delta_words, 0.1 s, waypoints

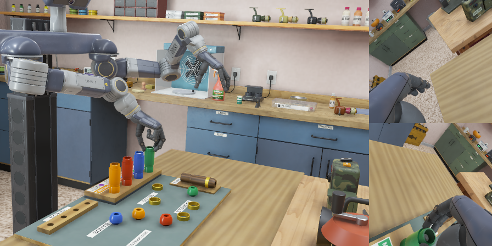R -97 390 1338, 6 100 -2, 98 -6 19, 21, tips 15 27 124, 24 61 125, 5 64 125, -10 43 56, -22 42 51. L 115 195 1552, 0 100 0, -95 0 32, 96, tips 15 12 123, 21 -106 124, 4 -106 125, -13 -107 122, -28 -104 102. Base. Camera 511, 1 22 98, 100 -6 0

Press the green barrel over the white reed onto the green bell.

R left 1 down 19 near 1 tipleft 1 close 15t502527491i498488496m500485493r500500500l500500500 L right 2 down 1 tipaway 0 B500500500
